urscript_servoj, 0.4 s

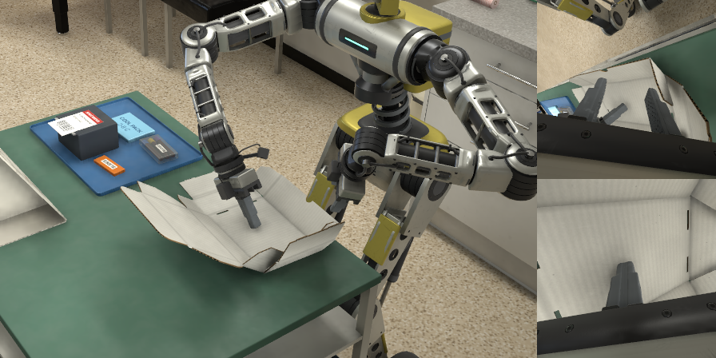R joints 77 21 -103 85 104 -46 53, 426 43 16, -11 53 -84, 2 84 53, 0. L joints 52 68 -55 122 105 -81 8, 326 190 135, -16 -48 -86, 60 65 -47, 52. Torso joints 400. Base. Camera 1344 1138 1093, -55 -63 -56, -77 63 4
servoj([1.3448, 0.3651, -1.8003, 1.4798, 1.8214, -0.8091, 0.9217]) # right
rq_move(255) # right
servoj([0.9106, 1.1910, -0.9521, 2.1214, 1.8311, -1.4160, 0.1389]) # left
rq_move(134) # left
set_torso([0.400])
set_base([0.000, 0.000, 0.0000])

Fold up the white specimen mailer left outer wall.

servoj([1.3207, 0.3407, -1.8092, 1.4515, 1.8200, -0.8036, 0.9088]) # right
servoj([1.1041, 0.8277, -1.0521, 1.9691, 1.5978, -1.6871, -0.1093]) # left
set_torso([0.399])
set_base([0.000, 0.000, -0.0002])
